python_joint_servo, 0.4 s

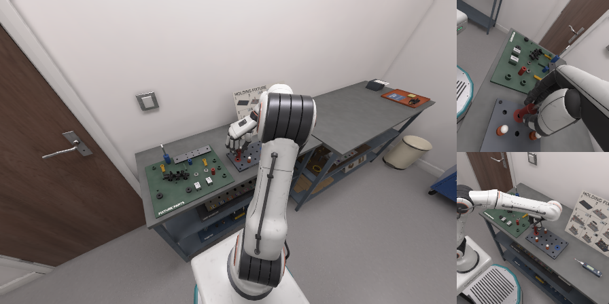R joints 39 23 94 4 100 -155, 507 -211 83, 0 2 -100, 26 96 2, 18, tips 21 45 177, 34 84 179, 9 84 178, -14 61 79, -31 60 72. Torso joints 438. Base. Head -28 45. Camera 13 116 658, 63 -34 -70, -47 -88 0
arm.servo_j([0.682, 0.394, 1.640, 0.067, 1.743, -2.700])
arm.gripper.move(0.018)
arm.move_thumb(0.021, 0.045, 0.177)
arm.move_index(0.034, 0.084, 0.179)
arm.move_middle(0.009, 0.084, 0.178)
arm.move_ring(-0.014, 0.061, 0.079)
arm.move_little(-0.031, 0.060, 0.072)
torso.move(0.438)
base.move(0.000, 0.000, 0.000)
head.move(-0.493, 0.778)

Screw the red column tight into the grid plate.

arm.servo_j([0.674, 0.397, 1.649, 0.061, 1.722, -2.692])
arm.gripper.move(0.003)
arm.move_thumb(0.025, 0.071, 0.168)
arm.move_index(0.032, 0.069, 0.173)
arm.move_middle(0.009, 0.073, 0.173)
arm.move_ring(-0.015, 0.060, 0.079)
head.move(-0.492, 0.778)
